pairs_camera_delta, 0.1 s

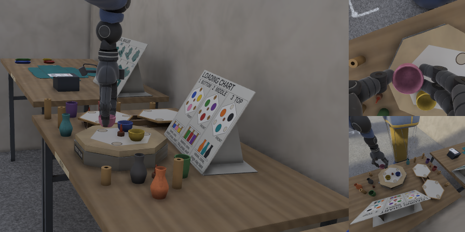R -210 4 1347, -7 97 25, -7 -25 97, 42, tips 0 -32 176, 15 31 178, -15 33 178. Base. Camera 507, 7 -97 -25

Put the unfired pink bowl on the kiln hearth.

position x=-10 y=-4 z=+51 rotation rx=+0.7 ry=-6.4 rz=-1.1 grip=-15 thumb thumb_x=+0 thumb_y=+11 thumb_z=-3 index index_x=+0 index_y=-7 index_z=-2 middle middle_x=+0 middle_y=-9 middle_z=-2 | base forward=+0 left=+0 turn_left=+0.0
